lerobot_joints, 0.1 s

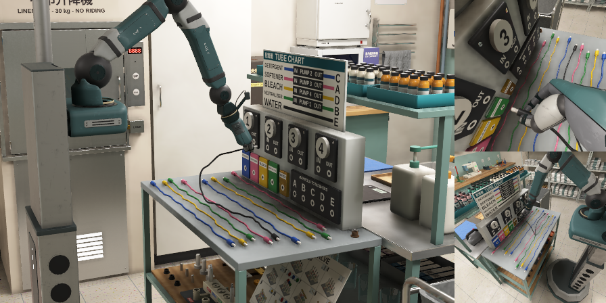R joints -1 44 114 -3 108, 611 33 204, 50 58 -64, 4 -76 -65, 2, tips 17 35 124, 17 59 125, 6 45 62. Torso joints 880. Camera -388 -2023 707, 40 89 -22, 91 -41 0
{"j1.pos": -0.5, "j2.pos": 43.9, "j3.pos": 114.2, "j4.pos": -3.4, "j5.pos": 107.7, "grip.pos": 2, "thumb_x.pos": 17.2, "thumb_y.pos": 35.0, "thumb_z.pos": 123.9, "index_x.pos": 16.8, "index_y.pos": 58.7, "index_z.pos": 125.4, "middle_x.pos": 6.5, "middle_y.pos": 45.0, "middle_z.pos": 62.5, "t1.pos": 879.5}

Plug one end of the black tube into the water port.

{"j1.pos": 0.9, "j2.pos": 51.4, "j3.pos": 109.3, "j4.pos": -6.2, "j5.pos": 107.2, "grip.pos": 0, "thumb_x.pos": 20.5, "thumb_y.pos": 61.5, "thumb_z.pos": 112.0, "index_x.pos": 20.7, "index_y.pos": 31.6, "index_z.pos": 112.5, "middle_x.pos": 6.4, "middle_y.pos": 45.0, "middle_z.pos": 62.4, "t1.pos": 879.5}
